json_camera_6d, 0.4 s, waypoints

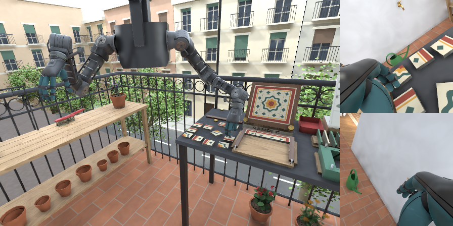R -451 -82 713, 5 93 36, -8 37 -93, 96, tips 15 -12 123, 21 106 124, 4 106 125, -13 107 122. L 348 109 989, 7 93 37, 53 -35 77, 62, tips 16 -8 125, 24 -85 126, 6 -85 125, -10 -41 66. Base. Camera 533, -6 -93 -36
{"right": {"position": [-0.451, -0.082, 0.713], "rotation": [0.995, -0.021, -0.097, -0.083, 0.368, -0.926], "gripper": 0.096, "thumb": [0.015, -0.012, 0.123], "index": [0.021, 0.106, 0.124], "middle": [0.004, 0.106, 0.125], "ring": [-0.013, 0.107, 0.122]}, "left": {"position": [0.348, 0.109, 0.989], "rotation": [-0.844, -0.143, 0.517, 0.532, -0.345, 0.773], "gripper": 0.062, "thumb": [0.016, -0.008, 0.125], "index": [0.024, -0.085, 0.126], "middle": [0.006, -0.085, 0.125], "ring": [-0.010, -0.041, 0.066]}, "base": [0.000, 0.000, 0.000]}

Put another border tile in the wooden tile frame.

{"right": {"position": [-0.451, -0.082, 0.712], "rotation": [0.995, -0.021, -0.097, -0.083, 0.368, -0.926], "gripper": 0.096, "thumb": [0.015, -0.012, 0.123], "index": [0.021, 0.106, 0.124], "middle": [0.004, 0.106, 0.125], "ring": [-0.013, 0.107, 0.122]}, "left": {"position": [0.343, 0.117, 0.990], "rotation": [-0.844, -0.147, 0.515, 0.532, -0.337, 0.777], "gripper": 0.062, "thumb": [0.016, -0.008, 0.125], "index": [0.024, -0.085, 0.126], "middle": [0.006, -0.086, 0.125], "ring": [-0.010, -0.041, 0.065]}, "base": [0.000, 0.000, 0.000]}
